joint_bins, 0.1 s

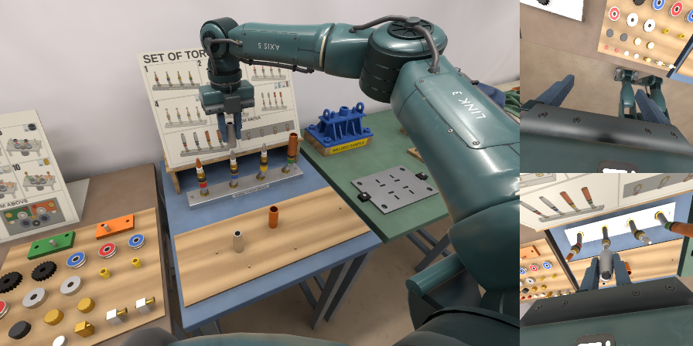R joints 105 24 -105 64 -74 89 -141, 580 -167 1016, 0 0 -100, -2 -100 0, 24. L joints 5 107 12 124 113 -94 36, 314 364 1067, 0 0 -100, 0 -100 0, 110. Torso joints 378. Base. Head -24 41. Camera 106 -34 1314, 69 -31 -65, -41 -91 0

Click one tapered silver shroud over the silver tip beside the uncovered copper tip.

128 128 128 129 128 127 128 35 128 128 128 128 128 128 128 255 128 128 128 128 128 128
